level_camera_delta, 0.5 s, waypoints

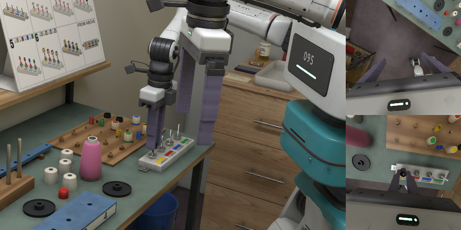R 15 629 1423, 0 100 0, 43 0 90, 22. L 73 354 908, 0 100 0, -23 0 97, 128. Camera 696, 4 36 93, 99 -11 0

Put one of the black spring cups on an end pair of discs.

R500520500500500500478 L500500500
